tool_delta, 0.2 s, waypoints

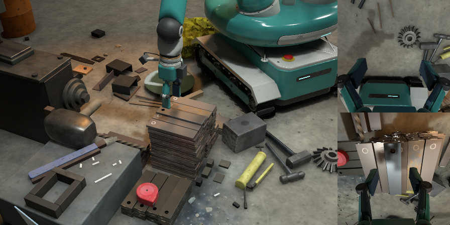R -9 686 995, 0 100 0, 45 0 89, 60. L 613 644 956, 0 100 0, -92 0 -39, 96. Camera 929, -2 60 80, 100 3 0

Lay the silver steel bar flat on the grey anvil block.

R483501516500500499497 L500500500
